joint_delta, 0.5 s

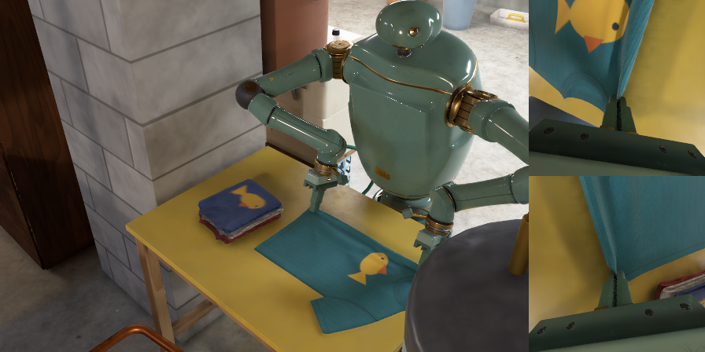R joints 96 23 -119 131 -164 95 -3, 378 -79 22, 33 2 -94, 94 6 33, 3. L joints -55 115 20 143 47 -66 30, 355 304 21, 32 2 -95, -95 -6 -32, 4. Torso joints 217. Base. Camera 1352 867 1098, -52 -63 -58, -76 65 -3

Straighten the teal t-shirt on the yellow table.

R512515532503575490467525 L568513475507594518449524
